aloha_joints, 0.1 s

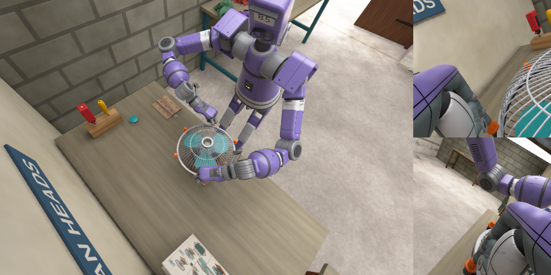R joints 83 48 -81 118 113 -48 -48, 317 2 205, -15 29 -95, -17 93 31, 0, tips 21 44 80, 18 46 124, 6 43 74, -10 40 67. L joints 52 36 -21 92 70 -60 -21, 576 163 204, 19 -29 -94, -73 60 -33, 0, tips 21 -44 81, 17 -47 124, 6 -44 75, -10 -40 66. Torso joints 491. Base. Camera 806 340 1040, -41 -30 -86, -70 71 8
[0.905, 0.632, -0.375, 1.608, 1.217, -1.044, -0.361, 0.00, 0.021, -0.044, 0.081, 0.017, -0.047, 0.124, 0.006, -0.044, 0.075, -0.010, -0.040, 0.066, 1.448, 0.846, -1.418, 2.066, 1.964, -0.836, -0.829, 0.00, 0.021, 0.044, 0.080, 0.018, 0.046, 0.124, 0.006, 0.043, 0.074, -0.010, 0.040, 0.067, 0.491, 0.000, 0.000, 0.000]

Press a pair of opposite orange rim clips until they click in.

[0.902, 0.628, -0.379, 1.598, 1.214, -1.040, -0.367, 0.00, 0.021, -0.044, 0.080, 0.016, -0.050, 0.125, 0.006, -0.044, 0.075, -0.010, -0.040, 0.067, 1.443, 0.842, -1.421, 2.059, 1.962, -0.836, -0.833, 0.00, 0.021, 0.044, 0.081, 0.018, 0.044, 0.122, 0.006, 0.043, 0.075, -0.010, 0.040, 0.066, 0.492, 0.000, 0.000, 0.000]
